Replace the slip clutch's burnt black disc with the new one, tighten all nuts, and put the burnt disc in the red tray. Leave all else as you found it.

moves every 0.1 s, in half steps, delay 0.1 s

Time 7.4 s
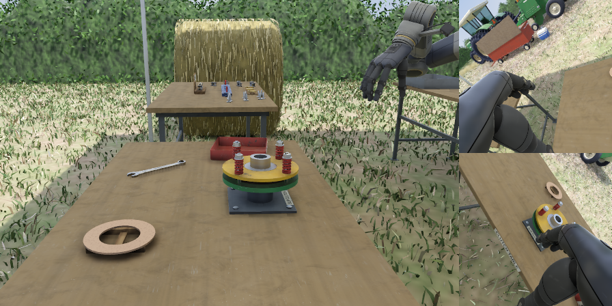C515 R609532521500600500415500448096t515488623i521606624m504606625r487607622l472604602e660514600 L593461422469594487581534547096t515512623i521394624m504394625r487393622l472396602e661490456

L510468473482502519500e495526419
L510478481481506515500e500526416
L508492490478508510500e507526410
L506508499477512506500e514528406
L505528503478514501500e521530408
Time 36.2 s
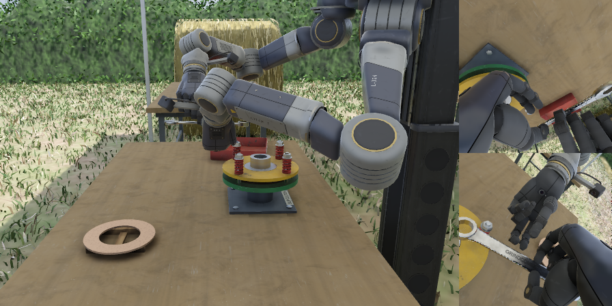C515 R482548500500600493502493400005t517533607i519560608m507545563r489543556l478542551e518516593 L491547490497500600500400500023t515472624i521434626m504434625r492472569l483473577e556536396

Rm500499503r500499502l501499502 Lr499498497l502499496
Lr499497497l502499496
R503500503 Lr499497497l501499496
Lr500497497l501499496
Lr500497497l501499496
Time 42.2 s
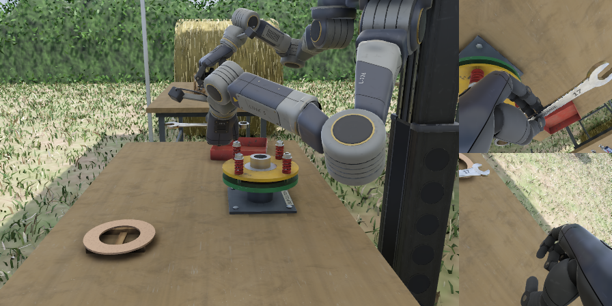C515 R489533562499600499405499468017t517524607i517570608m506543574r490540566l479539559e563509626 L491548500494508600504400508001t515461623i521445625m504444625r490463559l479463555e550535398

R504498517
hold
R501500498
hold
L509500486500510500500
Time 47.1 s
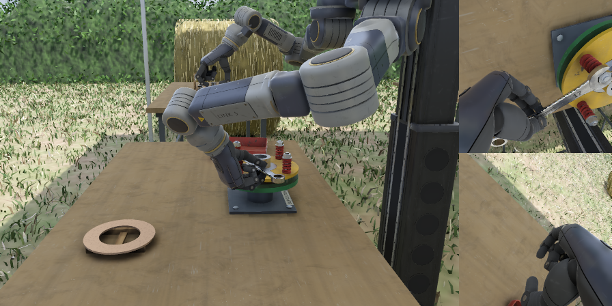C515 R489532568500600500402500480017t517524607i517570608m506543574r490540566l479539559e566508627 L519564460584517551516402506000t516461625i521446624m504446623r490463559l479463554e540510389

L536498520500474500500
L531498519500476500500
L520498514500484500500
hold
L505498505
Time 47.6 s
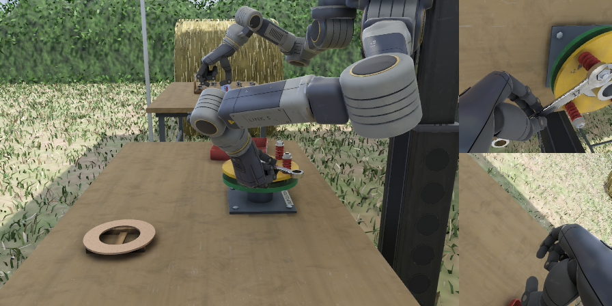C515 R489532568500600500402500480017t517524607i517570608m506543574r490540566l479539559e566508627 L525564463573517566515402509000t516461625i521446624m504446623r490463559l479463554e552513384

hold
L506498507500498500500
L515498513500488500500
L525498519500476500500
L528500524500470500500e550504486
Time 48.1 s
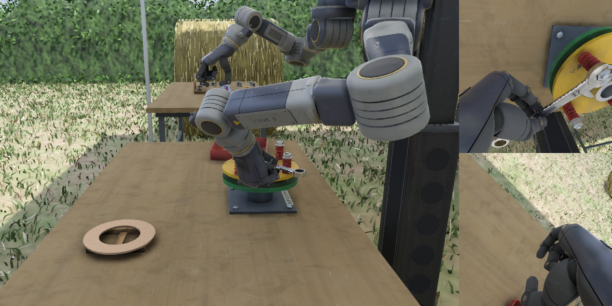C515 R489532568500600500402500480017t517524607i517570608m506543574r490540566l479539559e566508627 L526564465568517571514402510000t516461625i521446624m504446624r490463559l479463554e555513383

L527500524500470500500
L522498523500470500500
L520498524500470500500
L518500524500470500500
L516500525500472500500
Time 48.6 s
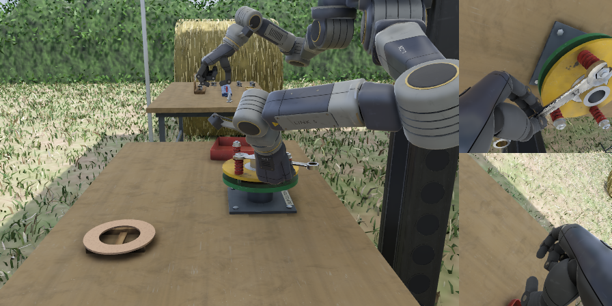C515 R489532568500600500402500480017t517524607i517570608m506543574r490540566l479539559e566508627 L531564472545517588511401513000t517461625i521446624m504446624r490463559l479463554e570515380

L510498516500482500500
hold
hold
hold
L497498497498504500500
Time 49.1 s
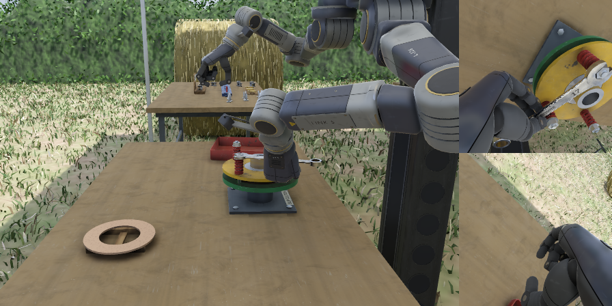C515 R489532568500600500402500480017t517524607i517570608m506543574r490540566l479539559e566508627 L533564475535517592509401514000t516461625i521446624m504446624r490463559l479463554e576517380

L496498493498508500500
hold
hold
L500500500500502500500
hold
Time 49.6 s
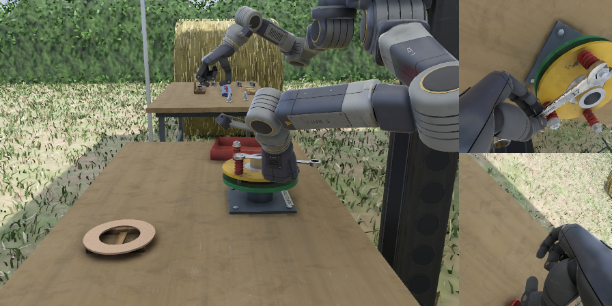C515 R489532568500600500402500480017t517524607i517570608m506543574r490540566l479539559e566508627 L532564474538517591510402515000t516461625i521446624m504446624r490463559l479463554e574516380

L500498500
Lt499502499i500498500m500498500
Lt499512499i500497500m500497500
Lt501511499i500497500m500497500
Lt500515499
Lt499507500i500501499m500501499
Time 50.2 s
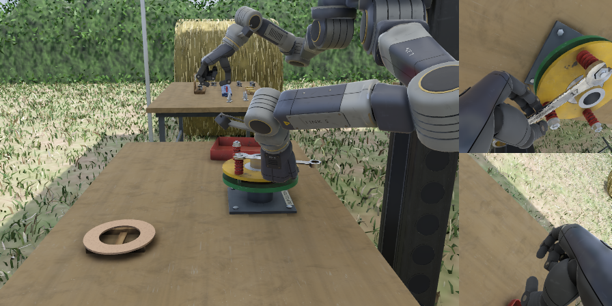C515 R489532568500600500402500480017t517524607i517570608m506543574r490540566l479539559e566508627 L532564474539517591510402514012t516470624i521442624m504443624r490463559l479463554e574516380

Lt499502501i500504499m500504499
Lt500498501i500507499m500506499
Li500507499m500507499
Lt500498500i500506499m501506499
Li499503499m500501500
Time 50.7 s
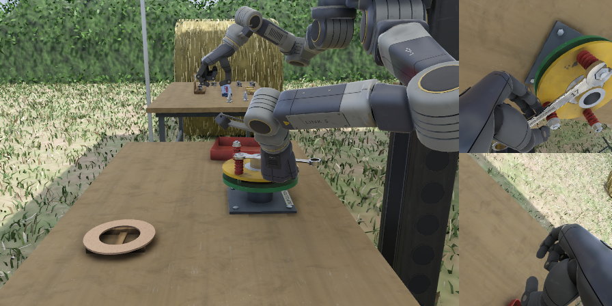C515 R489532568500600500402500480017t517524607i517570608m506543574r490540566l479539559e566508627 L532564474539517591510402515013t516475625i521447624m504448623r490463559l479463554e574516380

Li499499500m500495500
Li499494501m500493501
Li500492501m500496501
Li501493500m500500501
Li502497500m500503500
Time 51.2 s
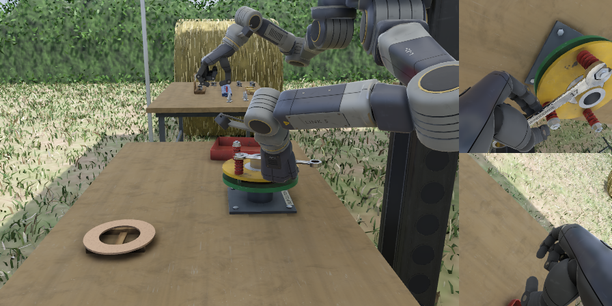C515 R489532568500600500402500480017t517524607i517570608m506543574r490540566l479539559e566508627 L532564474539517591510402515016t516474624i520442625m504443624r490463559l479463554e574516380

L501502496511500493500i501502500m500505498
L500508492527502483500i500505500m500506497
L500508492525502484500m500505497
L501502496513502493500m500503497
Lm500500499
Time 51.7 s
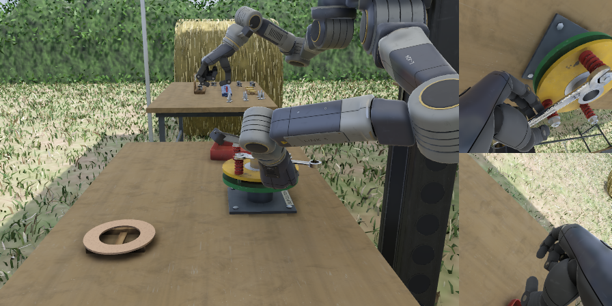C515 R489532568500600500402500480017t517524607i517570608m506543574r490540566l479539559e566508627 L532564473541501591501400501014t516474624i521444624m504447623r490463559l479463554e575521382

Lm500498500
Lm500496502
Lm500495503
Lm500497503
Li499502499m500500501
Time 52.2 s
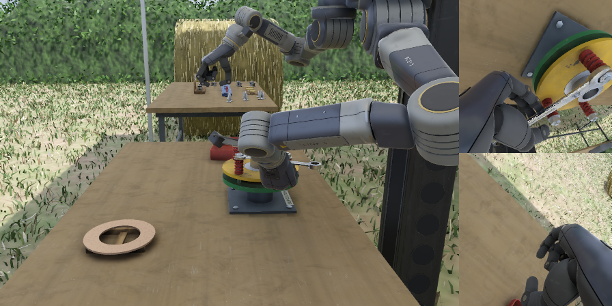C515 R489532568500600500402500480017t517524607i517570608m506543574r490540566l479539559e566508627 L532564472541500591500400499016t516474624i521444625m504443624r490463559l479463554e575522382

L501500498i499504498m500503499
L502500493500504500500i499505498
L502498491500506500500i500505498
Li501504499m500501499
Li501502500
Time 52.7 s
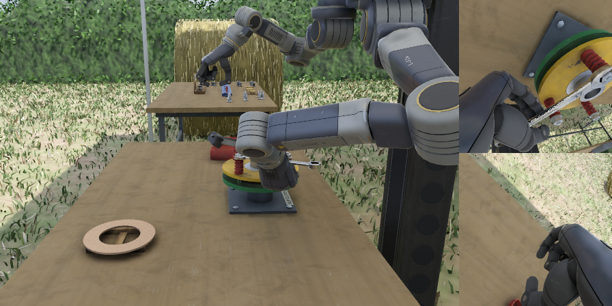C515 R489532568500600500402500480017t517524607i517570608m506543574r490540566l479539559e566508627 L532564471543500590500400500014t516474624i520446623m504444624r490463559l479463554e575521382

Li501500501
Li501499501
Li500498501
hold
Lt499489500i499501501m500503502
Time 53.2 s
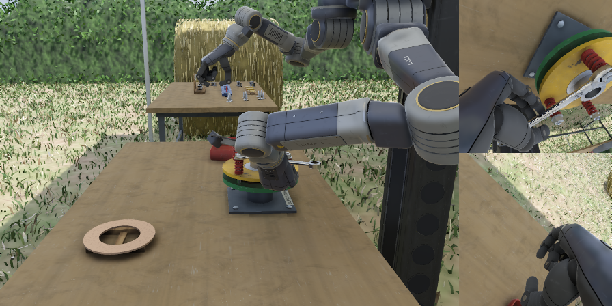C515 R489532568500600500402500480017t517524607i517570608m506543574r490540566l479539559e566508627 L532564471543500590500400500015t516474624i522444625m504445624r490463559l479463554e575521382

Lt499488500i499505499m500506500
Li500505498m500507500
Lm501506499
Lt501495499i501503498m501503499
Lt501492498m501500498
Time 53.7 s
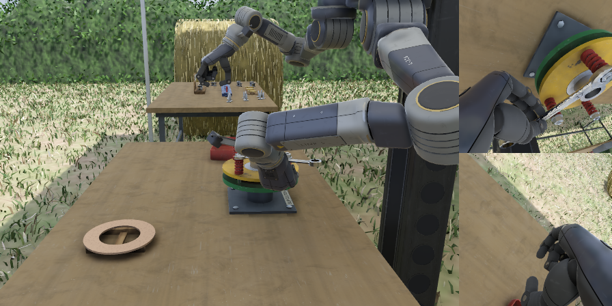C515 R489532568500600500402500480017t517524607i517570608m506543574r490540566l479539559e566508627 L532564471543500590500400500002t515465625i521447624m504448626r490463559l479463554e575521382

Lt501489497i500504499m500496499
Lt501488496i499505499m499494499
Lt500488496i498507498m498496499
Li498509497m498499499
hold
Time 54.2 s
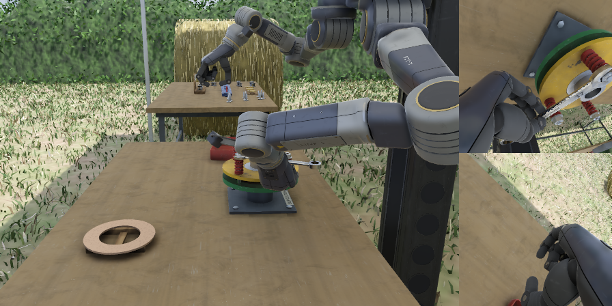C515 R489532568500600500402500480017t517524607i517570608m506543574r490540566l479539559e566508627 L532564471543500590500400500002t515461624i521445625m504442625r490463559l479463554e575521382

hold
Lt501512500i501499500m501502501
Lt504513499i502499499
Lt505513499i502498500
Lt500509500m501501500
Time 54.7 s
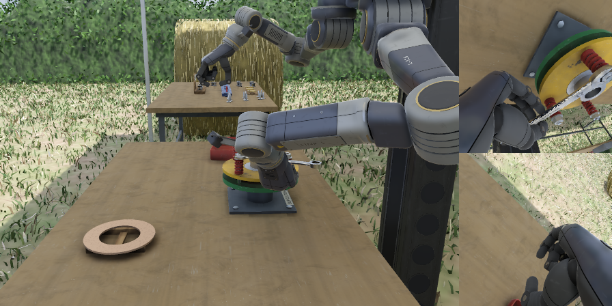C515 R489532568500600500402500480017t517524607i517570608m506543574r490540566l479539559e566508627 L532564471543500590500400500012t517470623i522444625m503444625r490463559l479463554e574521382

Lt498502501
Lt497498501i499501500m501502500
Lm501503499
Lm501504499
Li499501500m500504498
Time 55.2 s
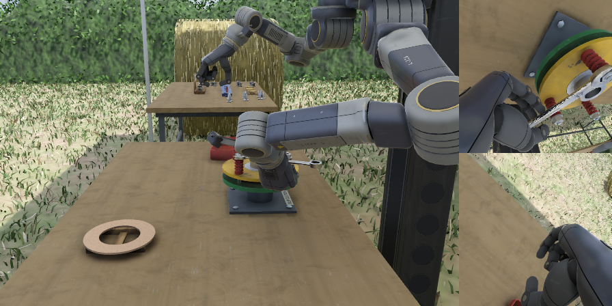C515 R489532568500600500402500480017t517524607i517570608m506543574r490540566l479539559e566508627 L532564471543500590500400500014t515473624i522443626m505444626r490463559l479463554e575521382

Lt500499500m499503498
Lm498501498
Lm498499499
Lm498497501
L503500503500498500500m499496502
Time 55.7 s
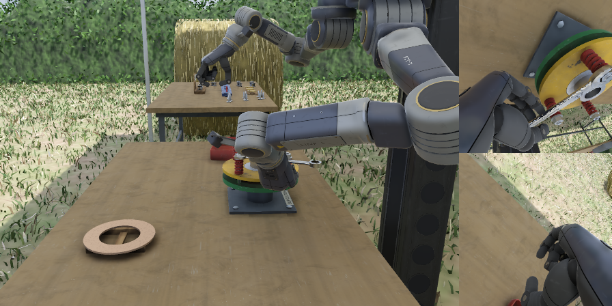C515 R489532568500600500402500480017t517524607i517570608m506543574r490540566l479539559e566508627 L532564471543500590500400500013t515472624i521444626m503445624r490463559l479463554e575521382

L503498505500496500500m502496503
L503498503i501502499m502499502
Li501503499m502502500
Li501504498m500503498
Li500504499
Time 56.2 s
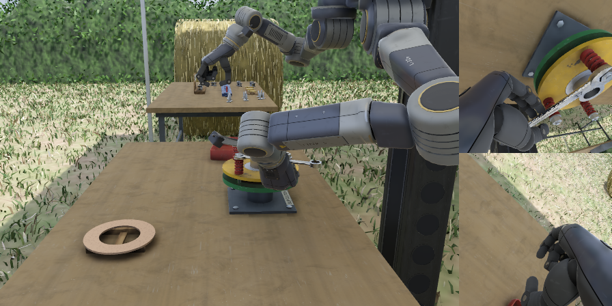C515 R489532568500600500402500480017t517524607i517570608m506543574r490540566l479539559e566508627 L532564472542500591500400500014t516472624i522444625m504443627r490463559l479463554e575522382

Li499503499
Lt499493500m500502500
Lt499490500i498505498
Li498507497
Li499508497
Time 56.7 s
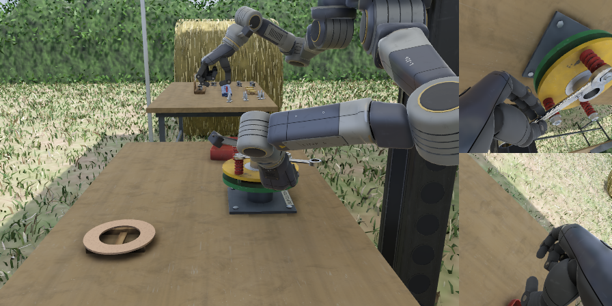C515 R489532568500600500402500480017t517524607i517570608m506543574r490540566l479539559e566508627 L532564472542500591500400500004t515465624i520447624m504446625r490463559l479463554e575522382

Lt501494500i500508497
Lt502492499
Lt502489498i501507498
Lt502488496i501508497
Lt502487495
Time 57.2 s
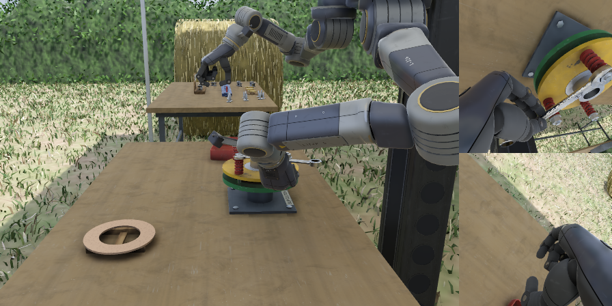C515 R489532568500600500402500480017t517524607i517570608m506543574r490540566l479539559e566508627 L532564472542500591500400500002t515463625i521447625m504446625r490463559l479463554e575522382

Lt502487494
hold
hold
hold
L514498499
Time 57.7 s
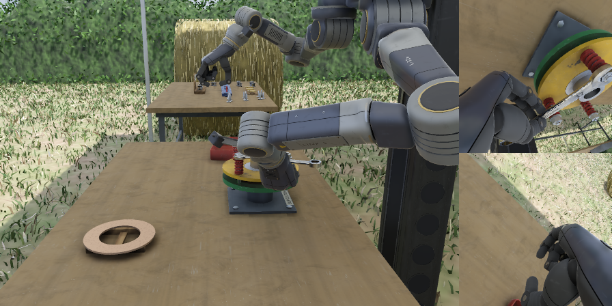C515 R489532568500600500402500480017t517524607i517570608m506543574r490540566l479539559e566508627 L532564472542500591500400500001t516462624i523447625m504445626r490463559l479463554e575522382

L528496497
L534496496
L532496494e525488494
L520496497
L508498498
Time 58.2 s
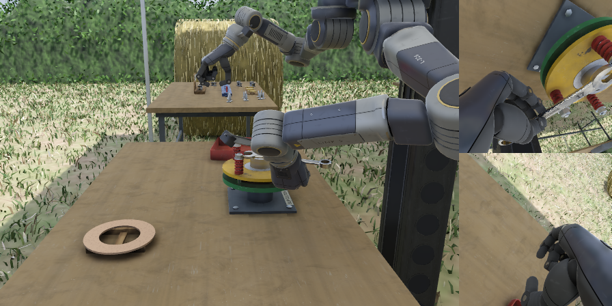C515 R489532568500600500402500480017t517524607i517570608m506543574r490540566l479539559e566508627 L538564471542500591500400500001t516462624i523446625m504445626r490463559l479463554e581520381

L502500500500500500500
hold
hold
hold
L508474498
L513452495500506502500
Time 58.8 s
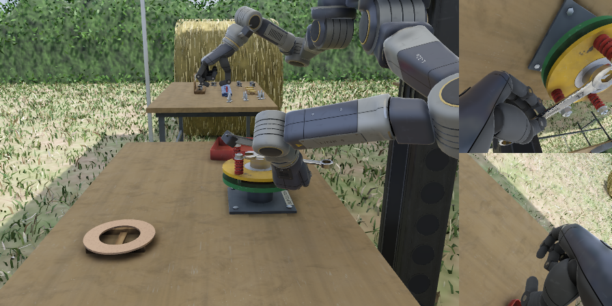C515 R489532568500600500402500480017t517524607i517570608m506543574r490540566l479539559e566508627 L539564471542500591500400500001t516462624i523446625m504445626r490463559l479463554e582519381

L516454482497524503500
L519466467495542503500
L517484459495552503500
L515500459495556505500
L517504459497556505500e433476502
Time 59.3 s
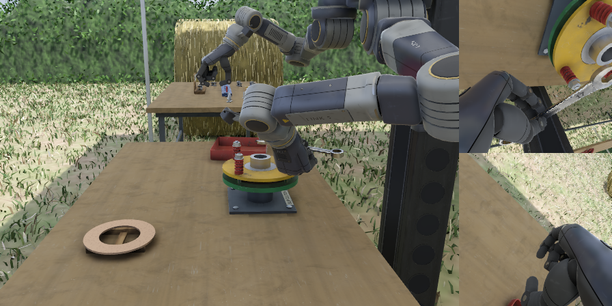C515 R489532568500600500402500480017t517524607i517570608m506543574r490540566l479539559e566508627 L543554464565504576502400503001t516462624i523446625m504445626r490463559l479463554e573512378

L519506460497556505500
L518514465498554507500
L514524472498548507500
L507532488497530505500
L500534502499512502500
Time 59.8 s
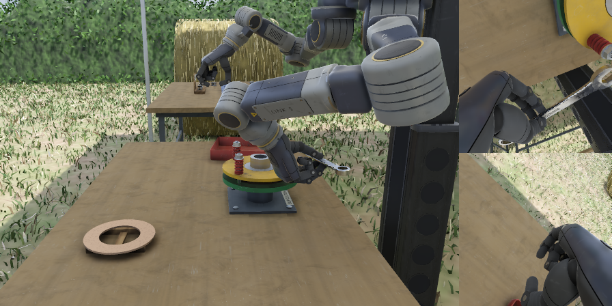C515 R489532568500600500402500480017t517524607i517570608m506543574r490540566l479539559e566508627 L548558452594510534510401503001t516462624i523446625m504445626r490463559l479463554e557508381

L499520504
hold
L502500500
hold
L500500502
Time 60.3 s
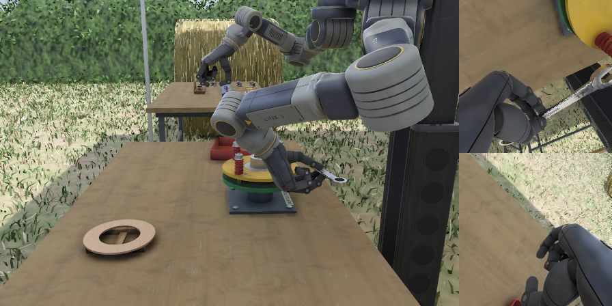C515 R489532568500600500402500480017t517524607i517570608m506543574r490540566l479539559e566508627 L548563452595511529511401503001t516461624i523446625m504445626r490463559l479463554e554510382

L494500508500502500500
L485502516499502502500
L484502520
L487502522
L489500521500500500500
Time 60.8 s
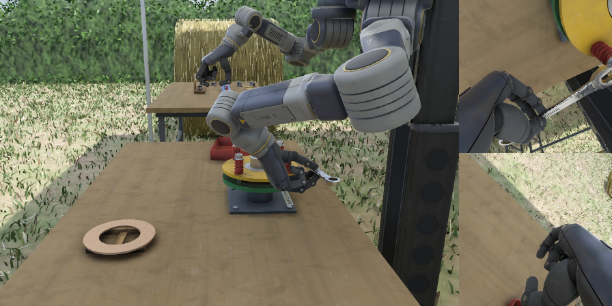C515 R489532568500600500402500480017t517524607i517570608m506543574r490540566l479539559e566508627 L545564455595512528512401504001t516461624i523446625m504445626r490463559l479463554e550511384

L490500519
L495500512
hold
hold
hold
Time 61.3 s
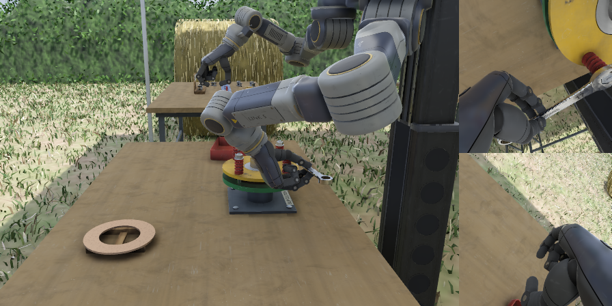C515 R489532568500600500402500480017t517524607i517570608m506543574r490540566l479539559e566508627 L543564458595512527511401504001t515461624i523446625m504445626r490463559l479463554e546513386

Lt501491498i498505497m501507495
Lt502484495i497506497m501508495
hold
L502498501
hold
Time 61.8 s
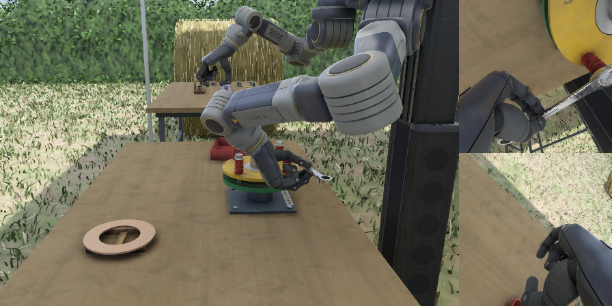C515 R489532568500600500402500480017t517524607i517570608m506543574r490540566l479539559e566508627 L543564458595512528511401504000t515461624i520445625m505445625r490463559l479463554e546513386

hold
Lt503485495i499507497
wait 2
L513500501500488500500e518498491
L524500505500476500500e541498482
L528498506500474500500
L533498508500474500500
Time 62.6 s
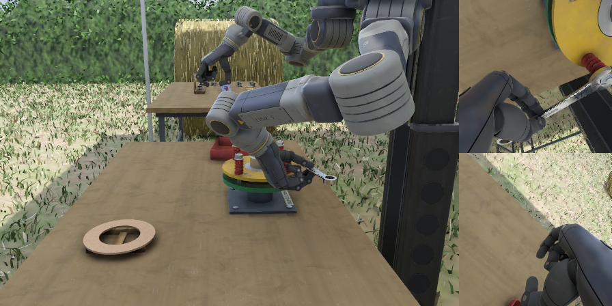C515 R489532568500600500402500480017t517524607i517570608m506543574r490540566l479539559e566508627 L545564459592512536511401505000t514460624i519445625m505445625r490463559l479463554e551512384

L536498514500474500500
L537496516500474500500
L537498516500474498500
L533498517500476498500
L521498511500486500500
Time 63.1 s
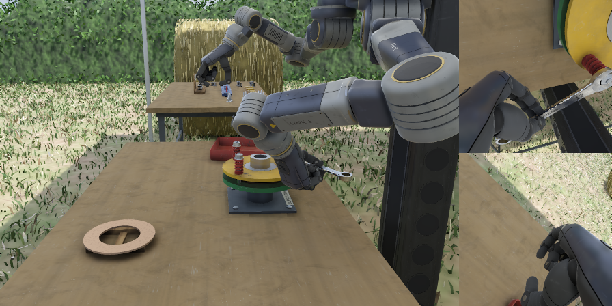C515 R489532568500600500402500480017t517524607i517570608m506543574r490540566l479539559e566508627 L551564462580512558509401508000t514460624i519445625m505445625r490463559l479463554e568513380

hold
hold
hold
L517500510500486500500
L529500518500474500500
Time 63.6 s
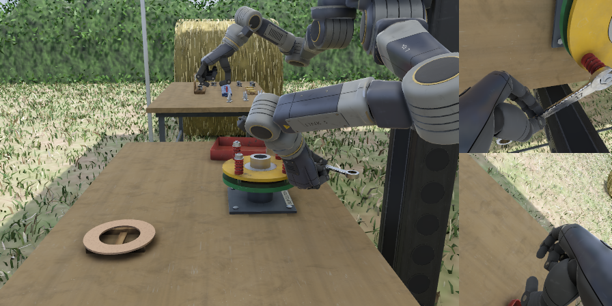C515 R489532568500600500402500480017t517524607i517570608m506543574r490540566l479539559e566508627 L553564463576512563509401508000t514460624i519445625m505445625r490463559l479463554e572513379

L532498521500470500500
L530498523500470500500
L526500522500470500500
L522500523500470498500e559488504
L520500524498470499500e548476501
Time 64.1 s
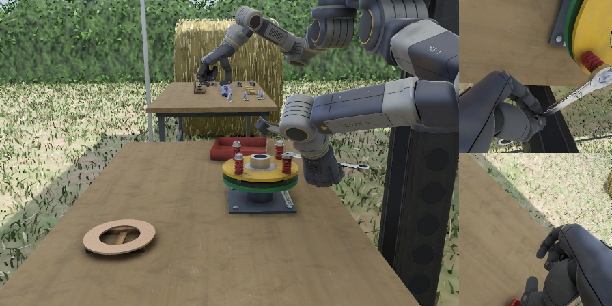C515 R489532568500600500402500480017t517524607i517570608m506543574r490540566l479539559e566508627 L559564469556512582506401510000t515460624i519445625m505445625r490463559l479463554e591513380

L518498522498472500500e539468501
L512498514500482500500e523476501
hold
hold
hold
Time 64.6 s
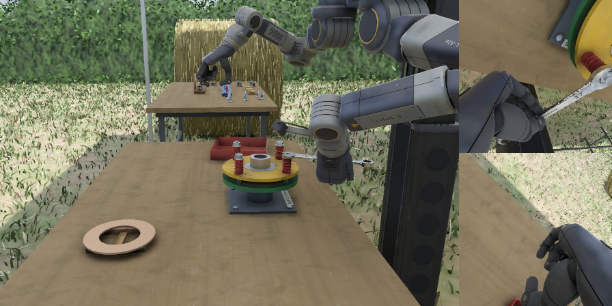C515 R489532568500600500402500480017t517524607i517570608m506543574r490540566l479539559e566508627 L562564474539512591504401511000t515460624i519445625m505445625r490463559l479463554e600508380

L499500496500504500500e484494494
L497498495500508500500e472490488
L497498497e479490491
Le493498498
hold
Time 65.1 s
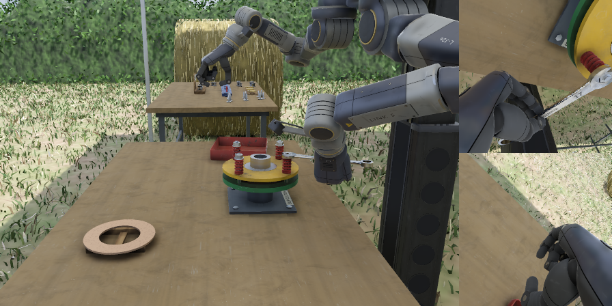C515 R489532568500600500402500480017t517524607i517570608m506543574r490540566l479539559e566508627 L561564473542512590504401511000t514460624i519445625m505445625r490463559l479463554e596506378

hold
Lt501503500i502505499m499502500
Lt501504501i502508499m499502501
Lt502505500m499503501
Lt502502500i501510497
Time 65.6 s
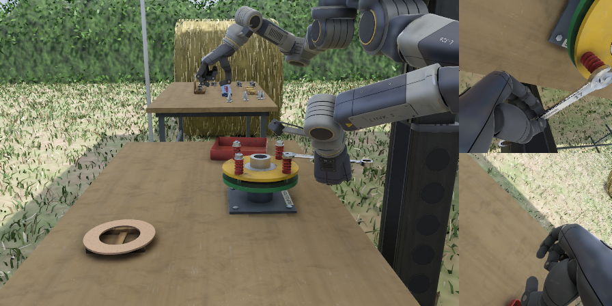C515 R489532568500600500402500480017t517524607i517570608m506543574r490540566l479539559e566508627 L561564473542512590504401511003t514464625i520446625m504445626r490463559l479463554e596506378

Lt502497499i501507497m500500499
Lt502492498i501500499
hold
hold
hold
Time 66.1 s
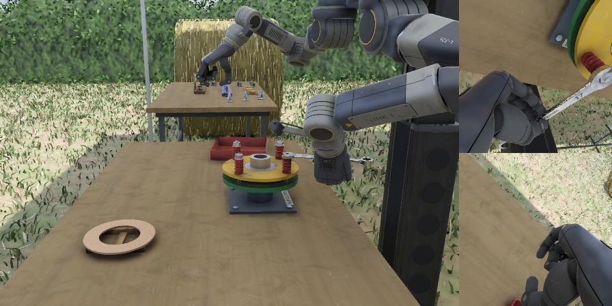C515 R489532568500600500402500480017t517524607i517570608m506543574r490540566l479539559e566508627 L561564473542512590504401511002t516464624i523447625m503446625r490463559l479463554e596507378

Lt498514500i500498500m500498500
Lt499515499m500497500
Lt499516499i501497500m500498500
Lt500503500i501500500m500501500
Lt500497501i500502500
